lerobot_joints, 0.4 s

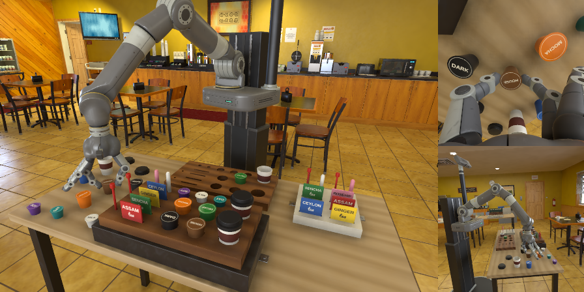R joints -10 57 -17 86 10 47 3, 681 -19 43, 1 0 -100, 85 -53 1, 39, tips 0 -33 176, 30 121 160, 0 30 178, -30 121 160. Torso joints 847. Base. Camera 1004 790 478, -70 -62 -36, -67 74 1
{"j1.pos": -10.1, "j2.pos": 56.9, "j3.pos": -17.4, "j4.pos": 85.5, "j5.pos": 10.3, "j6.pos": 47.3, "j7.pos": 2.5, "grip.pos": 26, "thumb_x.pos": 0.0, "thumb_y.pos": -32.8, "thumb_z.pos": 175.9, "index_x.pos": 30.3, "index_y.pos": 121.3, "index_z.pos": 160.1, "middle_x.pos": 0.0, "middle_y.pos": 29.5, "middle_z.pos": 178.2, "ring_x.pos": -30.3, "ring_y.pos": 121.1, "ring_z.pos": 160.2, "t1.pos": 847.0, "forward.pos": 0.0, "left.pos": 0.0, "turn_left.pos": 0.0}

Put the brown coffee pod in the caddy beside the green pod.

{"j1.pos": -10.8, "j2.pos": 53.8, "j3.pos": -17.9, "j4.pos": 87.0, "j5.pos": 8.8, "j6.pos": 49.1, "j7.pos": 1.8, "grip.pos": 15, "thumb_x.pos": 0.0, "thumb_y.pos": -29.6, "thumb_z.pos": 174.8, "index_x.pos": 30.3, "index_y.pos": 115.1, "index_z.pos": 165.0, "middle_x.pos": 0.0, "middle_y.pos": 23.0, "middle_z.pos": 176.6, "ring_x.pos": -30.3, "ring_y.pos": 114.8, "ring_z.pos": 164.3, "t1.pos": 847.2, "forward.pos": -0.1, "left.pos": 0.0, "turn_left.pos": 0.0}
